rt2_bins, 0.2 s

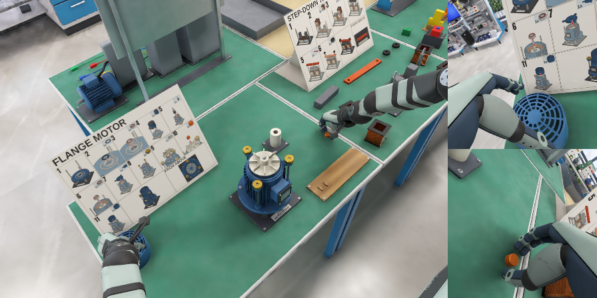R 595 -415 17, 0 0 -100, 97 -25 0, 30, tips 12 18 104, 20 60 105, 5 61 106, -8 34 55. L 680 314 99, 22 -36 -91, -85 -53 0, 81, tips 12 10 103, 20 -87 105, 5 -90 105, -8 -34 55. Base. Camera 179 297 902, 53 -35 -77, -64 -76 -10

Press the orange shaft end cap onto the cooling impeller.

0 128 128 128 128 128 128 160 128 128 128 128 128 128 128 128 128 128 128 128 128 128 128 128 128 128 0 128 128 128 128 128 128 128 128 128 128 128 128 128 128 128
